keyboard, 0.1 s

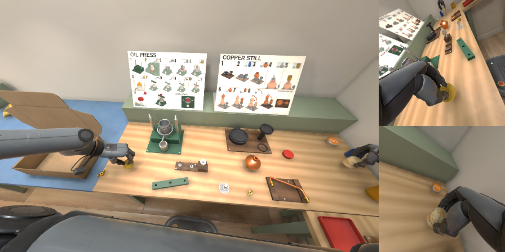R 783 551 262, 1 100 -1, 61 0 80, 39, tips 17 18 124, 26 73 125, 6 73 124, -14 43 56. L -300 566 261, 0 100 0, -92 0 -38, 9, tips 17 -33 123, 25 -59 125, 6 -58 124, -14 -42 56. Base. Camera 646, 0 76 65, 100 0 0

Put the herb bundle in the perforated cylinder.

R> a21 r9 w5 q2 x15 thumb 0 1 -1 middle 0 -1 0 L> d4 r9 w20 q4 x9
